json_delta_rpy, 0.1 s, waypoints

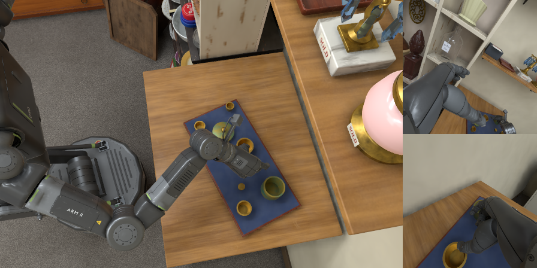R 665 -351 103, 54 24 -81, 40 -92 0, 46, tips 15 5 124, 15 88 126, 6 44 75, -10 40 67, -21 39 60. L 383 155 548, 42 -83 -36, -90 -43 -6, 96, tips 15 12 123, 21 -106 124, 4 -106 125, -13 -107 122, -28 -104 102. Camera 389 -572 1041, 14 35 -93, 93 -36 1

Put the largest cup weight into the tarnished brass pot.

{"right": {"position": {"x": -3.2, "y": 20.5, "z": 0.5}, "rotation": {"roll": 0.8, "pitch": -0.1, "yaw": 0.1}, "grip": 0.48, "thumb": {"thumb_x": 0.0, "thumb_y": -0.3, "thumb_z": -0.3}, "index": {"index_x": 0.2, "index_y": 0.0, "index_z": -0.5}, "middle": {"middle_x": 0.0, "middle_y": 0.2, "middle_z": -0.5}, "ring": {"ring_x": 0.1, "ring_y": 0.2, "ring_z": -0.4}, "little": {"little_x": 0.6, "little_y": 0.2, "little_z": -0.5}}, "left": {"position": {"x": -0.2, "y": -0.3, "z": 0.1}, "rotation": {"roll": 0.0, "pitch": -0.1, "yaw": 0.0}}}
